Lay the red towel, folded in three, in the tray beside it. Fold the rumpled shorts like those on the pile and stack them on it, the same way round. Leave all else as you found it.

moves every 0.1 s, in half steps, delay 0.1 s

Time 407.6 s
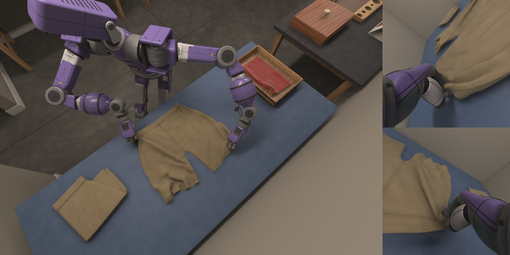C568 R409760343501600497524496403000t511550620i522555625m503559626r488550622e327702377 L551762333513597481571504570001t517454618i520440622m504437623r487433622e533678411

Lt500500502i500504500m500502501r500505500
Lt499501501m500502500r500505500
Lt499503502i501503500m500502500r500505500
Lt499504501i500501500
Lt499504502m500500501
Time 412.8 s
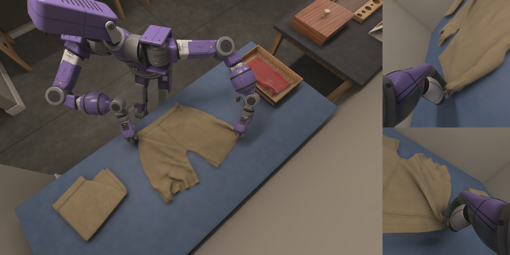C568 R409759343501600497524496403000t511550620i522555625m503559626r488550622e327702377 L562760346520596481559503580000t517453621i519442625m504446624r487448622e532680426

L505506506t498511503i501500500m500495501r500492500
L505506506t497512503i500501500r500494500
L505504506t497516503i500496500m500492501r500494500
L505502506t499507501i500498499m500497500r500498500
L505502506t500506500i500494500m500495500r500494500
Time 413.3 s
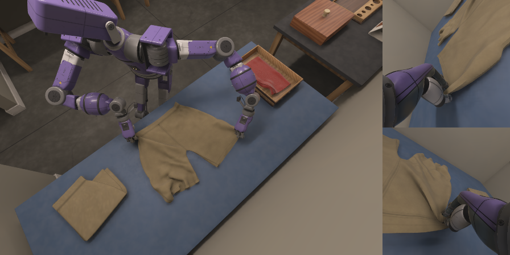C568 R409759343501600497524496403000t511550620i522555625m503559626r488550622e327702377 L563761348520596481559503580014t515468625i521440626m504439625r487439622e532681426

L503502505t500500499i500498500m500499500r500498500
L503500505t500505500i500494500m500494500r500494500
L505500506t500502500i500498500m500498500r500498500
L505500506t500506500i500494500m500494500r500493500
L504502508t500502500i500498500m500498500r500498500
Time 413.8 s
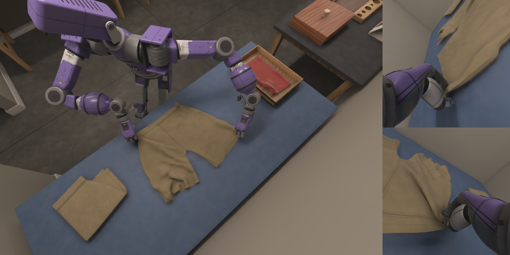C568 R409759343501600497524496403000t511550620i522555625m503559626r488550622e327702377 L564762349520596481560503580024t515472624i521434625m504434625r487434622e532682427

L506502508t500507500i500494500m500494500r500493500
L506500508t500502500i500498500m500498500r500498500
L507500511t500506500i500495500m500494500r500494500
L510502514t500502500i500498500m500498500r500499500
L513502519t500506500i500495500m500495500r500495500
